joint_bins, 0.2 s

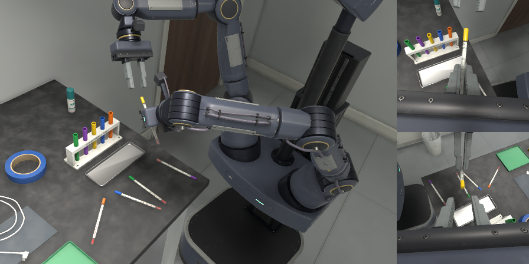R joints 52 6 27 77 25 93 75, 421 -338 272, 27 66 -70, 96 -24 14, 29. L joints -34 50 12 52 17 73 112, 456 -232 235, -20 -67 -71, -96 30 -1, 7. Torso joints 356. Camera 1000 325 907, -61 -43 -67, -69 71 17

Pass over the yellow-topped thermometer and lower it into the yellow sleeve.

127 128 128 128 128 127 129 67 128 130 128 124 128 132 128 1 128
